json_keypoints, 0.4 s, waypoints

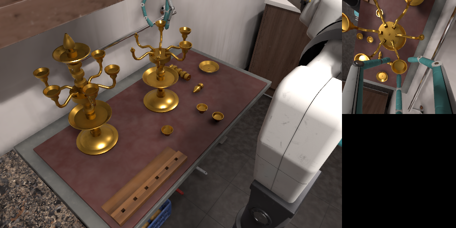R 690 -304 330, -4 3 -100, 99 -14 -4, 60, tips 0 -36 199, 31 19 199, -32 18 199. Base. Camera -21 363 791, 50 -51 -70, -71 -70 1
{"arm": {"points": [695.4, -307.9, 449.6, 651.0, -298.5, 331.6, 729.9, -309.7, 328.0], "thumb": [0.0, -35.8, 198.9], "index": [31.4, 18.6, 199.0], "middle": [-31.7, 18.1, 199.1]}, "base": [0.0, 0.0, 0.000]}

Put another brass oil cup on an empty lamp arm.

{"arm": {"points": [662.5, -267.1, 506.5, 617.8, -262.2, 388.1, 698.4, -266.5, 385.1], "thumb": [0.0, -36.0, 198.9], "index": [31.8, 18.7, 199.0], "middle": [-32.2, 18.9, 199.2]}}
